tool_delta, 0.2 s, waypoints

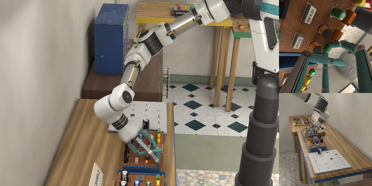R 86 995 1379, 64 77 -4, 77 -64 -4, 39, tips 0 46 164, 14 7 198, -14 8 197. Base. Camera 1033, 1 45 89, 100 -2 0

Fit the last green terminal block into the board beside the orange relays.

R500504500500500500485t500500500i485496495m516495496
